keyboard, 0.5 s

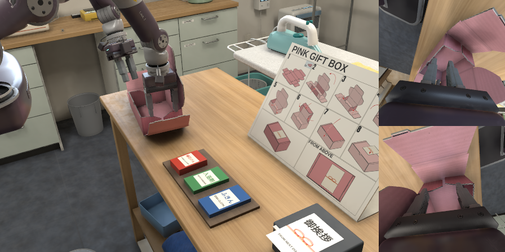R -120 519 1019, 0 100 -1, -95 0 -30, 68. L -240 469 1183, 23 92 -32, 72 5 69, 26. Base. Camera 596, -4 50 87, 100 7 0

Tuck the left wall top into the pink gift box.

L> d7 r13 w117 k9 q38 j3 x3
